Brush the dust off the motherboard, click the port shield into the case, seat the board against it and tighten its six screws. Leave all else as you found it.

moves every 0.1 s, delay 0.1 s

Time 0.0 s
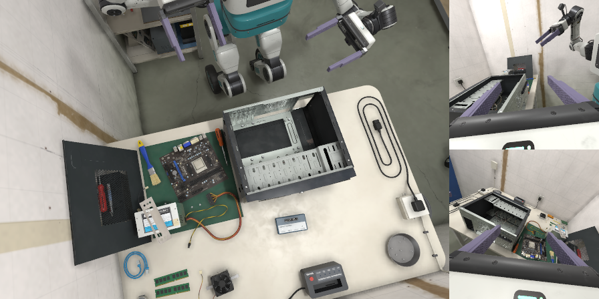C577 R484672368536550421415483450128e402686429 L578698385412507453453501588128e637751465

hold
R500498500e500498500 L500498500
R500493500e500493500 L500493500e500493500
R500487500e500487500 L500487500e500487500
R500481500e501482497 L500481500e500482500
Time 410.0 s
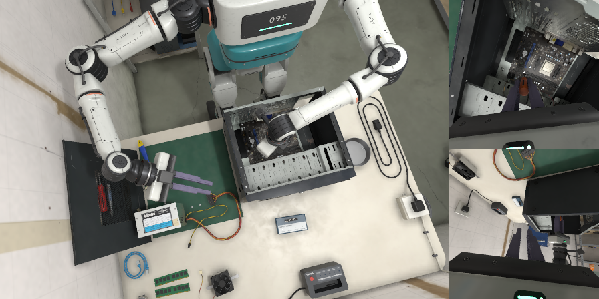C577 R488696270584553484518500598016e405660351 L539740309501600499572500570020e601651345

L502500500500504502500
hold
hold
hold
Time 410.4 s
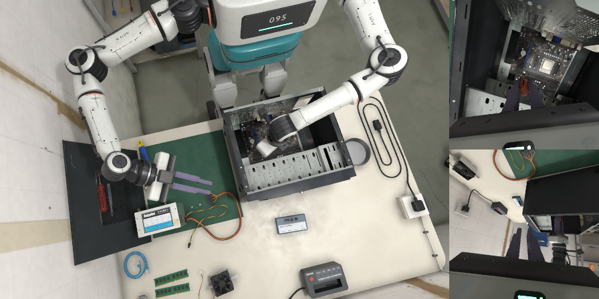C577 R488696270584553484518500598016e405660351 L540740309500600499575501566020e603651345

L499501500500524500500
L499501500500548500500
L500501500500556500500
L500501500500556500500
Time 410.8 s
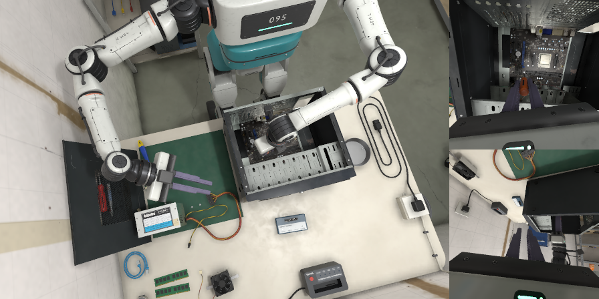C577 R488696270584553484518500598016e405660351 L540740309500600499597500526020e603652345

L500501500500557500500
L500501500500553500500
L500501500500533500500
hold
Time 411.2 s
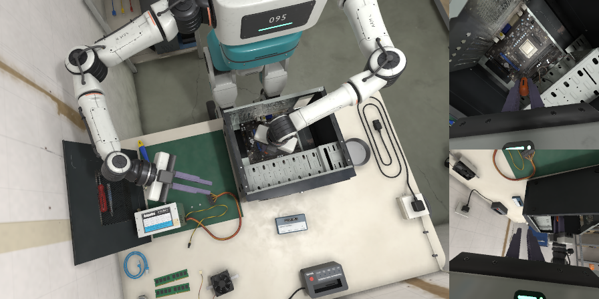C577 R488696270584553484518500598016e405660351 L540740309499600500586500449020e604654345

hold
hold
L500501500500490500500e497497499
L500500500500482500500
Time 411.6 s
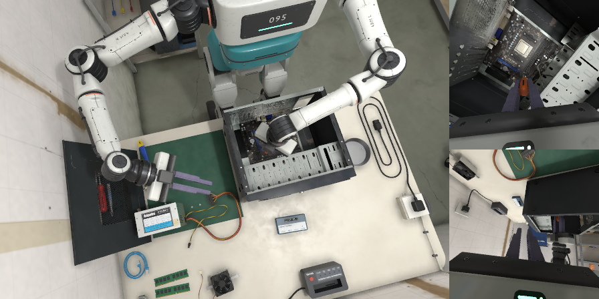C577 R488696270584553484518500598016e405659351 L539740309499600500585500447020e603654345

L500499500500485500500
L500497500501491500500
L500496500501494500500
L500496500500496500500
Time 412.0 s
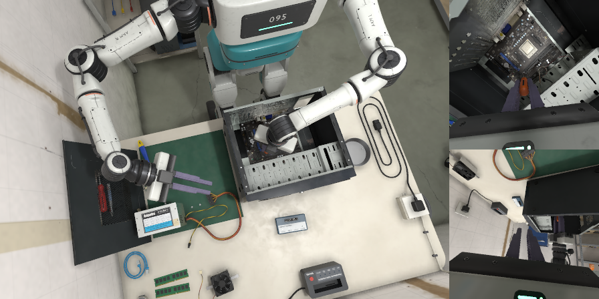C577 R488696270584553485518500598016e405659351 L539739309500600500594501465020e603653345

hold
L500499499500499500500
hold
hold
